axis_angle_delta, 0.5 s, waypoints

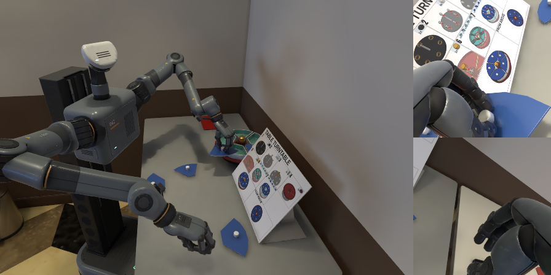R 599 -395 204, 16 2 -99, 98 12 16, 26, tips 16 25 123, 25 68 124, 6 68 124, -13 40 67. L 527 222 145, -1 -1 -100, -93 36 1, 11, tips 17 -30 124, 25 -59 125, 6 -55 124, -14 -42 56. Base. Camera 752 -849 841, -24 83 -51, 96 29 2

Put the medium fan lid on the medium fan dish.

right position: 0.0 0.0 0.0; gripper: 2.6; thumb: 0.0 0.0 0.0; index: 0.0 0.0 0.0; ring: 0.0 0.0 0.0
left position: 2.6 6.4 0.7; rotation: -0.02 0.00 -1.00 26.5; gripper: 0.0; thumb: 0.1 -1.2 -0.3; index: -0.1 0.6 -0.2; middle: 0.0 0.6 -0.3; ring: 0.0 0.0 0.0
base: 0.0 0.0 0.0
